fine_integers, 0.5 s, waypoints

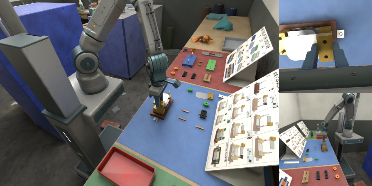R 103 -373 97, 4 -6 -100, -100 7 -5, 28. Base. Camera -372 -514 588, 67 35 -66, 42 -90 -5
10282,-37254,9718,21365,-22862,1136,2756,0,0,0

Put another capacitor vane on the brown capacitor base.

10327,-37320,8455,21376,-22826,603,1457,-4,-1,2
